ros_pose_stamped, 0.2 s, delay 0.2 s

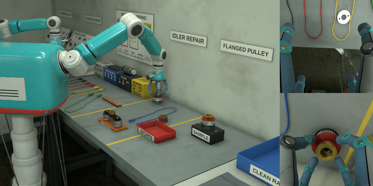R 340 -634 62, -1 0 -100, 98 18 -1, 51, tips 0 -33 123, 31 0 123, 0 31 123, -31 0 123. L 418 -29 212, 0 0 -100, 0 -100 0, 126, tips 0 73 123, 73 0 123, 0 -73 123, -73 0 123. Base. Camera -1425 -765 649, 94 12 -32, 13 -99 1
right_pose: {position: {x: 0.3403, y: -0.6336, z: 0.0617}, orientation: {x: -0.640, y: -0.769, z: 0.005, w: 0.002}}
right_gripper: {position: 0.0511}
right_thumb: {thumb_x: 0.0000, thumb_y: -0.0332, thumb_z: 0.1228}
right_index: {index_x: 0.0312, index_y: 0.0000, index_z: 0.1225}
right_middle: {middle_x: 0.0000, middle_y: 0.0313, middle_z: 0.1225}
right_ring: {ring_x: -0.0309, ring_y: 0.0000, ring_z: 0.1230}
left_pose: {position: {x: 0.4181, y: -0.0295, z: 0.2117}, orientation: {x: -1.000, y: 0.000, z: 0.001, w: 0.000}}
left_gripper: {position: 0.1261}
left_thumb: {thumb_x: 0.0000, thumb_y: 0.0727, thumb_z: 0.1231}
left_index: {index_x: 0.0728, index_y: 0.0000, index_z: 0.1231}
left_middle: {middle_x: 0.0000, middle_y: -0.0728, middle_z: 0.1231}
left_ring: {ring_x: -0.0728, ring_y: 0.0000, ring_z: 0.1231}
base: {forward: 0.0000, left: 0.0000, turn_left: 0.000}

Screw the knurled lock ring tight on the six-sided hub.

right_pose: {position: {x: 0.3398, y: -0.6336, z: 0.0618}, orientation: {x: -0.639, y: -0.769, z: 0.006, w: 0.003}}
right_gripper: {position: 0.0422}
right_thumb: {thumb_x: 0.0000, thumb_y: -0.0274, thumb_z: 0.1228}
right_index: {index_x: 0.0282, index_y: 0.0000, index_z: 0.1225}
right_middle: {middle_x: 0.0000, middle_y: 0.0274, middle_z: 0.1229}
right_ring: {ring_x: -0.0268, ring_y: 0.0000, ring_z: 0.1229}
left_pose: {position: {x: 0.4182, y: -0.0294, z: 0.2114}, orientation: {x: -1.000, y: 0.000, z: 0.000, w: 0.000}}
left_gripper: {position: 0.1206}
left_thumb: {thumb_x: 0.0000, thumb_y: 0.0647, thumb_z: 0.1231}
left_index: {index_x: 0.0648, index_y: 0.0000, index_z: 0.1231}
left_middle: {middle_x: 0.0000, middle_y: -0.0648, middle_z: 0.1231}
left_ring: {ring_x: -0.0648, ring_y: 0.0000, ring_z: 0.1231}
base: {forward: 0.0002, left: 0.0000, turn_left: 0.000}
